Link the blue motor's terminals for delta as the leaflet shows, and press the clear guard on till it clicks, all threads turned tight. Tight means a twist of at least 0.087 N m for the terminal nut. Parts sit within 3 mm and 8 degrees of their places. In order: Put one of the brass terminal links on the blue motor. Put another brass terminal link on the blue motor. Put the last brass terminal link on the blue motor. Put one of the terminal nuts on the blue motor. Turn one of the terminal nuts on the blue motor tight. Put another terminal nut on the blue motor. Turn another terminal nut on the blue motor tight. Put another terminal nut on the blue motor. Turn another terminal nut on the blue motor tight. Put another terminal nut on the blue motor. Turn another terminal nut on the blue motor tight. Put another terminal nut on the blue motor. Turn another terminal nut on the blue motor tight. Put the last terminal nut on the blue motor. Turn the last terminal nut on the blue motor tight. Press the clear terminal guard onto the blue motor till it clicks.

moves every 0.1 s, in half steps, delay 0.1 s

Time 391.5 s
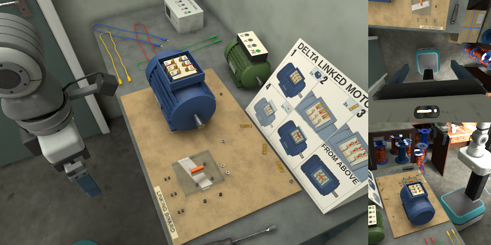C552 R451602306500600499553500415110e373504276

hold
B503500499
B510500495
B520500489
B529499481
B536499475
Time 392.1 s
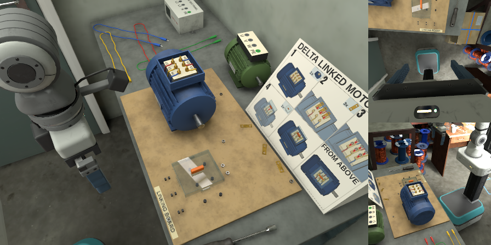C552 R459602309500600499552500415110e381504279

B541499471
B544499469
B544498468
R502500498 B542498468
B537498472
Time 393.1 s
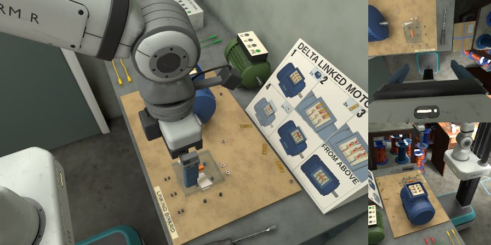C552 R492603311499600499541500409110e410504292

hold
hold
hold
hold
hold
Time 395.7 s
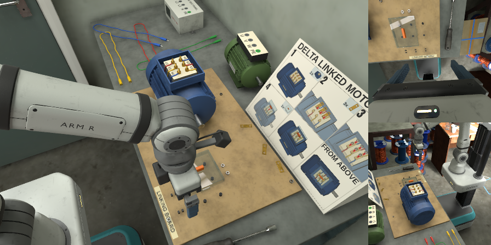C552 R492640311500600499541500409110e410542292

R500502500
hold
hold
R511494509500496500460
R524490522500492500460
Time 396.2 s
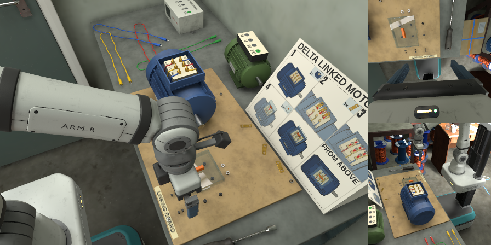C552 R492640311499600499541500409110e411542293

R543504537500484500460
R556522550500478500500
R568538561500474500460
R573546565502470500460
R575548567502470498460
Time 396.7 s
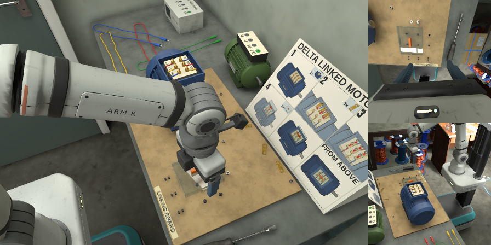C552 R504643322499600499555500417083e425545298

R575548567500470498460
R575548567500470498460
R575550567502470498467
R575548567502470498500
R573548567502470500500
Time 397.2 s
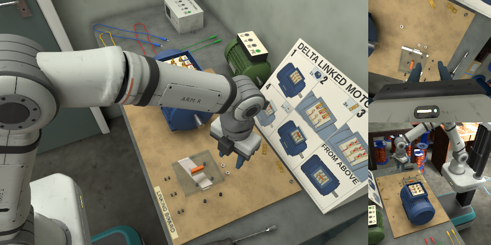C552 R525656340500600499577500436038e448556310

R575550567502470500500
R573548565502470498500
R566546559502470498500
R558544550500470498500
R547540541500472498500
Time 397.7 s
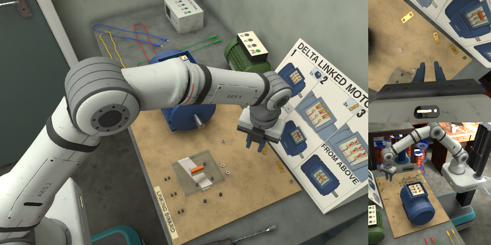C552 R544670358499600500592501460023e467575322

R534534532502476498500
R521528521502484498500
R513524511500490500500
R506516506
R504508502
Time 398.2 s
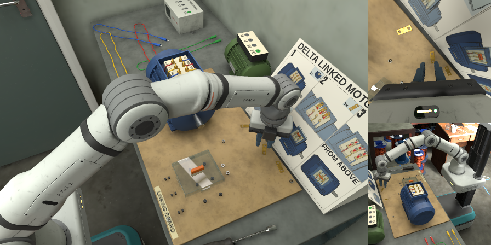C552 R553679366499600500598501479023e475589327

R500502500
hold
hold
hold
hold
R502502500
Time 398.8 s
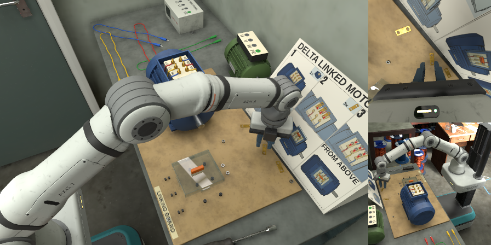C552 R553680366500600500598500479023e475589327

R504506502
R506508502
R506508502
R506508502
R504508502
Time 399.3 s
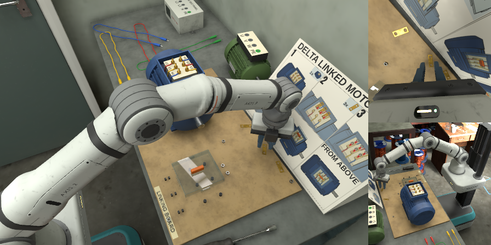C552 R555682366500600500598500478023e477591328

R502510502
R500510500502498498500
R500510500
R500508500500500500500
R500512500
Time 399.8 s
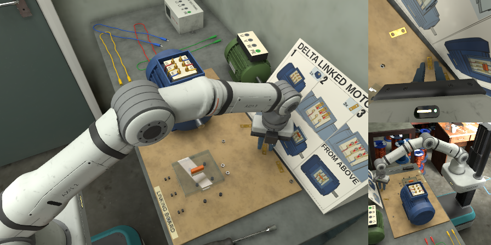C552 R555685367500600500598500479023e477592328

R500510500
R500508500
R500506500
R500506500
R500504500
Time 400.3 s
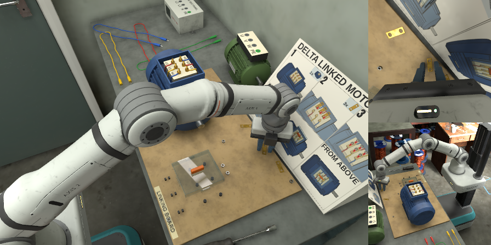C552 R555687367500600500598500479023e478594328

R500506500
R500500500
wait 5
R500500498500500500477
hold
hold
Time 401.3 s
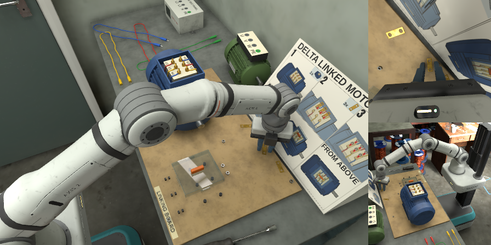C552 R555687367500600500598500479023e478594328

hold
hold
hold
R500494500
R500482500
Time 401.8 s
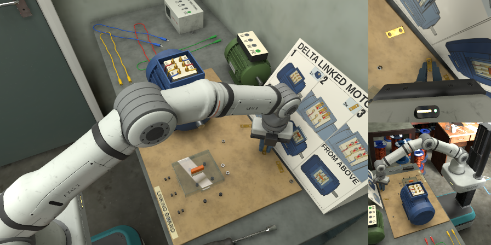C552 R555687366500600500598500479012e478594328

R498464500
R498448500500504500500
R496432502500508500500
R490420507500514500500
R479410514500520500500
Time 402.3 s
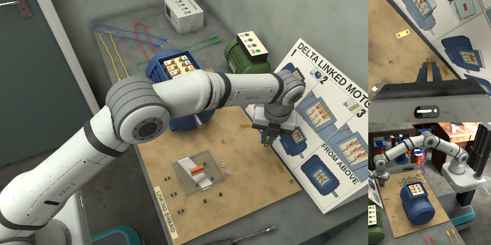C552 R555674367500600500597500475012e476589327

R467410520500524500500
R454416529500526502500
R441426538500526502500
R431436543500526500500
R425442547500526500500
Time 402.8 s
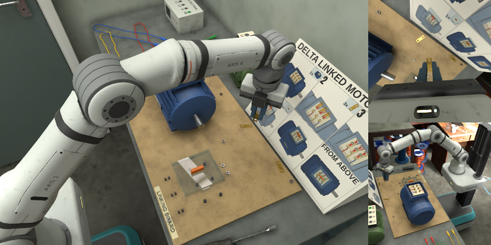C552 R543651375500600500588500453012e466577328

R425448549500524502500
R425450549500524502500
R423450550500526502500
R421448548500526502500
R423450548500526502500
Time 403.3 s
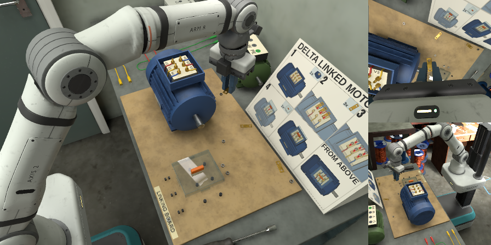C552 R520636390500600500572500431012e449565331

R425450549500526500500
R423450550500524500500
R423450550500524502500
R427458547502526502500
R431472545500526502500
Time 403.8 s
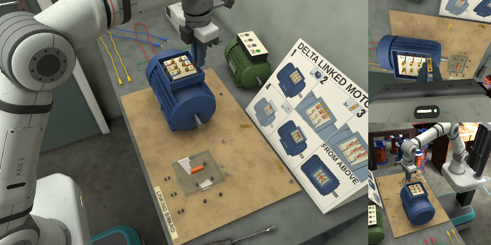C552 R500623403500600500553500415012e438560334

R440492536500522500500
R456514527500518500500
R473526516500514502500
R489526509
R496522504
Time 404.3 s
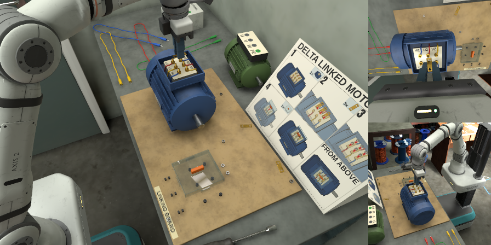C552 R489626410500600500540500408012e434560336

R498512500
R500506500
hold
hold
hold
hold
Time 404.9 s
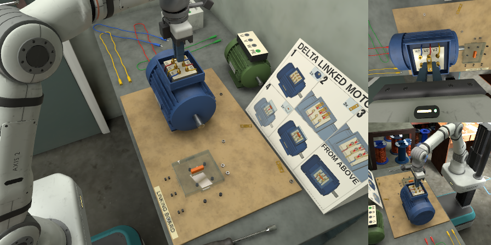C552 R489628410500600500540500408012e434560336

hold
R498502500
R498506500
R498510500500502498500
R498510500
R498510500502500500500
R500510498
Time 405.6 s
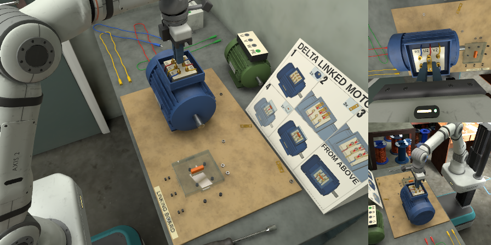C552 R489630410500600500539500408012e433560336

R500510498
R500510500
R500512500
R500516502
R500500500
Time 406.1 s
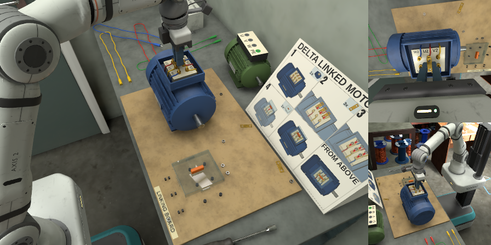C552 R489631410500600501540501408012e434560336

hold
hold
hold
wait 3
R500498502
R500496502
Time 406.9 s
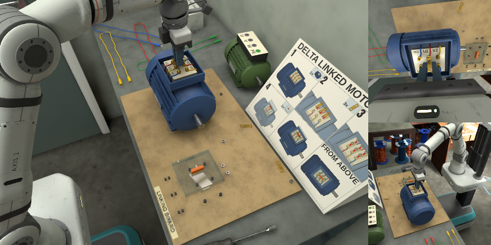C552 R489631410500600500540500408012e433560336

R500496500
hold
R500502500
R500508500
R500510500
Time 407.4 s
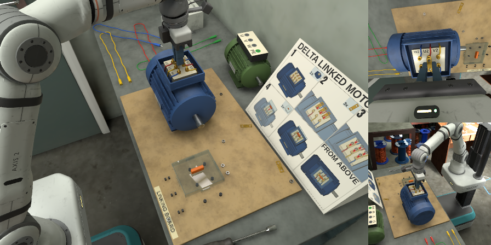C552 R489631410500600500540500408012e434560336

R498510498
R498512498
R498508498
R498506498
R498506498
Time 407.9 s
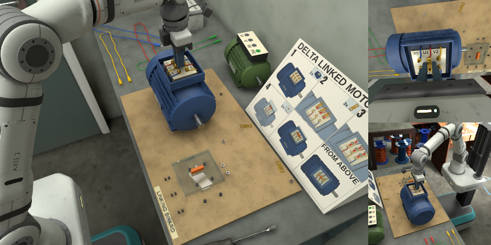C552 R489633410500600501540501408012e434560336

R498506498
hold
R498502498
hold
hold
R500500500500500500500
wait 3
R500500500500500500511
hold
hold
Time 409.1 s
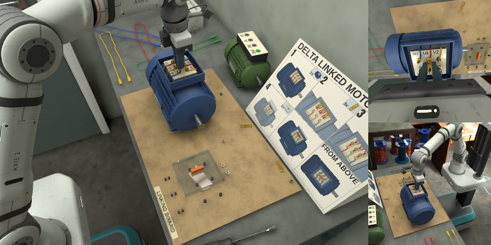C552 R489634410500600501540500408012e434560336

hold
R500496496
R500484496
R500466496498500500500
R505450492498502500500
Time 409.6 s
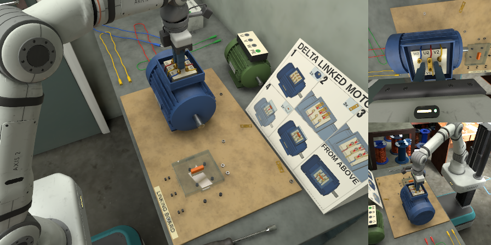C552 R489633410500600501540501408023e434560336

R515448489500508500500
R538462471500518500500
R559484452500528500500
R574512443500538500500
R578530440500542500500
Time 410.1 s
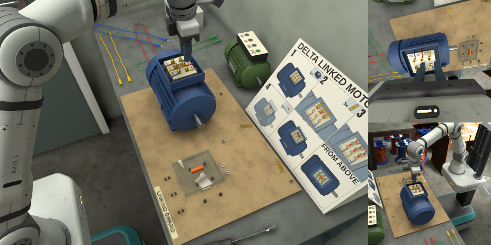C552 R499623402500600500524500403023e438559332

R578538440500544500500
R578538440500544500500
R576538441500544500500
R578540440500544500500
R578540440498544500500
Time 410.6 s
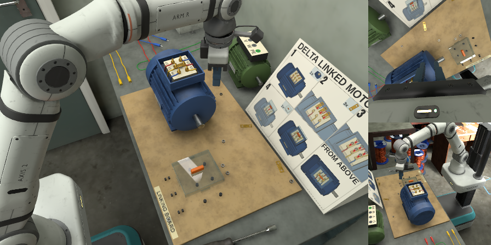C552 R520633386500600500482500402023e449564328

R578540440498544500500
R576540441500544498500
R576538441500544498500
R576540441500544500500
R576542441500544500500
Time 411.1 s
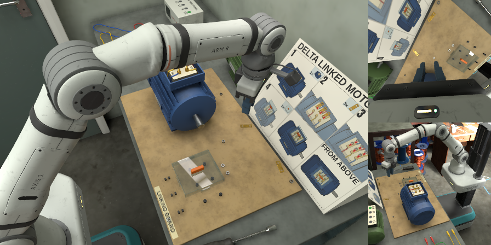C552 R539643371500600500446500416023e460570325

R574544441500544498500
R570550445500544498500
R563564451500544500500
R553576458500544500500
R538580471500544498500
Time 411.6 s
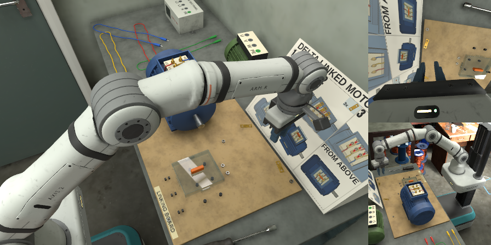C552 R559657355500600500416499445023e474583320

R523578482500542498500
R511568491500536500500
R504556496500526500500
R500540500500514498500
R500528500
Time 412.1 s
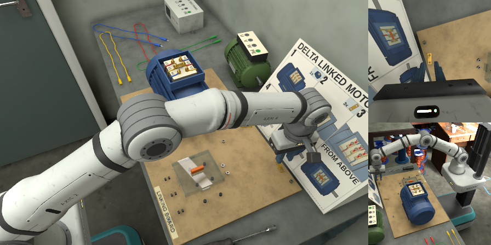C552 R565678350500600500402500479023e481593320

R500516500
R500510500500500500500
hold
hold
hold
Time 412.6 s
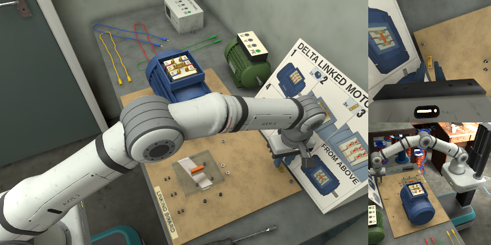C552 R565682351500600500402500480023e482594320

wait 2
R500502500
R498506498500504500500
R498510498
R500510500
R500512500
R500512500
